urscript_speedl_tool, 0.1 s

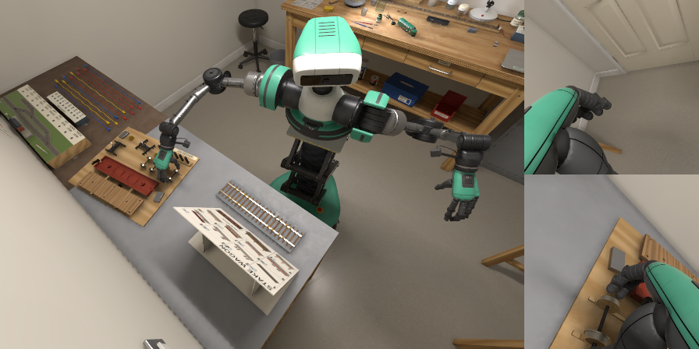R -476 944 636, 0 100 0, -48 0 -88, 68, tips 15 5 125, 23 88 125, 6 88 125, -10 40 67, -21 39 60. L 584 797 384, 0 100 1, 6 -1 100, 96, tips 15 12 123, 21 -106 124, 4 -106 125, -13 -107 122, -28 -104 102. Base. Camera 1826, -5 84 55, 100 5 0

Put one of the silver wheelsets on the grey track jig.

speedl(in_tool([0.000, 0.000, 0.000, 0.00, 0.00, 0.00]), a=5) # right
rq_move(90) # right
set_thumb([0.000, 0.038, -0.001]) # right
set_index([0.000, -0.051, 0.000]) # right
set_middle([0.001, -0.043, 0.000]) # right
set_ring([0.000, 0.000, 0.000]) # right
set_little([0.000, 0.000, 0.000]) # right
speedl(in_tool([0.000, 0.000, 0.000, 0.00, 0.00, 0.00]), a=5) # left
rq_move(0) # left
set_thumb([0.000, 0.000, 0.000]) # left
set_index([0.000, 0.000, 0.000]) # left
set_middle([0.000, 0.000, 0.000]) # left
set_ring([0.000, 0.000, 0.000]) # left
set_little([0.000, 0.000, 0.000]) # left
set_base([0.000, 0.000, 0.00])
